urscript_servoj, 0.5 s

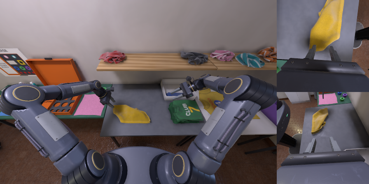R joints 17 35 -11 80 33 82 -126, 497 -263 237, -1 76 -65, 100 1 0, 47. L joints 32 40 33 96 -24 52 -80, 487 209 141, 0 -37 -93, -100 -1 1, 47. Torso joints 520. Base. Head 0 48. Camera 52 0 773, 67 0 -74, 0 -100 0
servoj([0.2938, 0.6163, -0.1891, 1.3920, 0.5687, 1.4299, -2.2066]) # right
rq_move(146) # right
servoj([0.5666, 0.6974, 0.5683, 1.6720, -0.4132, 0.9020, -1.4030]) # left
rq_move(147) # left
set_torso([0.520])
set_base([0.000, 0.000, 0.0000])
set_head([0.0019, 0.8368])

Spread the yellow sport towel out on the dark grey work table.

servoj([0.0840, 0.5341, -0.1980, 1.6669, 0.4574, 1.0930, -2.0991]) # right
rq_move(153) # right
servoj([0.4513, 0.6433, 0.5018, 1.8273, -0.4899, 0.7865, -1.2304]) # left
set_head([0.0045, 0.8361])
